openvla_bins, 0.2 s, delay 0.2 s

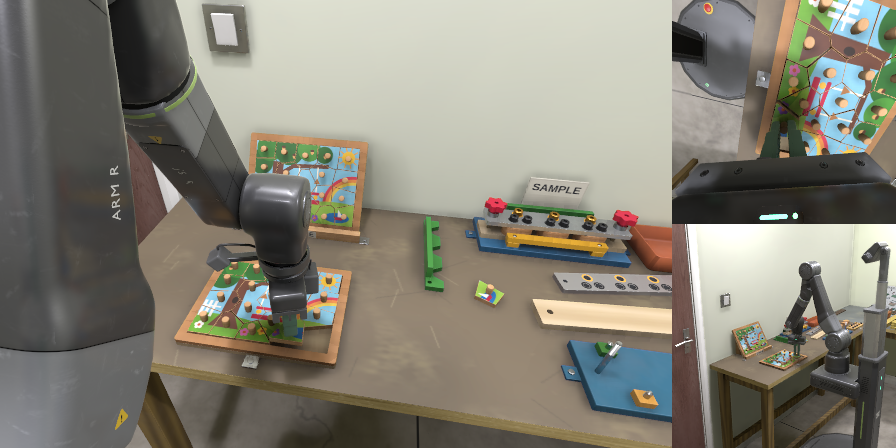R -73 158 592, -2 80 60, -18 -59 79, 10. Base. Camera 1331, 2 -80 -60

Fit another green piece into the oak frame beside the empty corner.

128 131 130 128 128 128 1 128 128 128
